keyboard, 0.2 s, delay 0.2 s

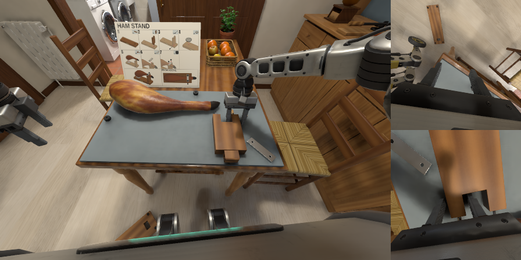R 169 432 372, -1 97 -26, -100 0 2, 52. L -464 330 240, -2 100 -1, -39 0 92, 66. Base. Head -5 53. Camera 1226, 0 80 60, 100 0 0

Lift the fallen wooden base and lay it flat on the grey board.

R> d13 r26 s4 e2 L> a9 f20 s42 e8 j1
